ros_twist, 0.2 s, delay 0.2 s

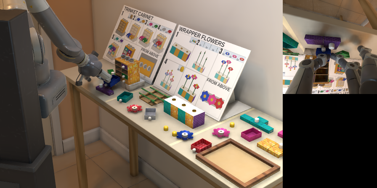R 622 -64 850, 62 -31 -72, 45 89 1, 0, tips 0 -10 176, 30 94 176, 0 9 178, -30 95 176. Base. Camera -1094 -684 1680, 86 23 -45, 25 -97 -2

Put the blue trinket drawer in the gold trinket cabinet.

twist: {linear: {x: 0.014, y: -0.013, z: -0.006}, angular: {x: 0.00, y: 0.00, z: 0.00}}
gripper: {position: 0.000}
thumb: {thumb_x: 0.000, thumb_y: 0.000, thumb_z: 0.000}
index: {index_x: 0.000, index_y: 0.000, index_z: 0.000}
middle: {middle_x: 0.000, middle_y: 0.000, middle_z: 0.000}
ring: {ring_x: 0.000, ring_y: 0.000, ring_z: 0.000}
cmd_vel: {linear: {x: 0.000, y: 0.000}, angular: {z: 0.00}}
